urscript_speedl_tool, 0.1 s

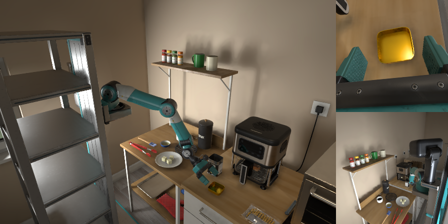R 235 833 988, 65 50 -57, -66 0 -75, 94. Camera 950, -1 39 92, 100 2 0

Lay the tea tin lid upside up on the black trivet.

speedl(in_tool([-0.010, 0.000, 0.024, 0.00, 0.00, 0.00]), a=5)
rq_move(0)
